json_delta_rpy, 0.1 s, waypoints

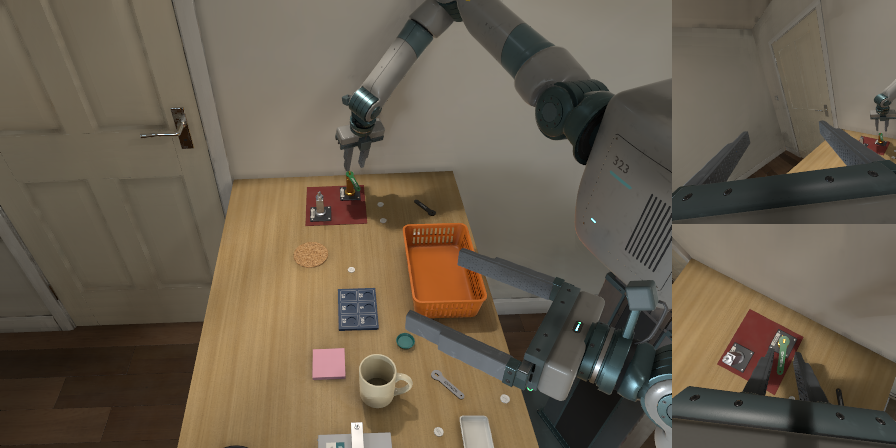R 316 -754 146, 0 -32 -95, -100 2 -1, 36. L 548 74 573, 54 -84 -7, -84 -53 -11, 128. Base. Camera 807 411 1060, -25 -69 -67, -93 37 -4

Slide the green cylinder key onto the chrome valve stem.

{"right": {"position": {"x": -0.6, "y": -1.7, "z": -2.6}, "rotation": {"roll": -0.1, "pitch": 0.1, "yaw": 0.1}}, "left": {"position": {"x": 0.2, "y": 0.3, "z": -0.1}, "rotation": {"roll": -0.1, "pitch": 0.0, "yaw": 0.0}}, "base": {"forward": -0.7, "left": 0.5, "turn_left": 0.1}}
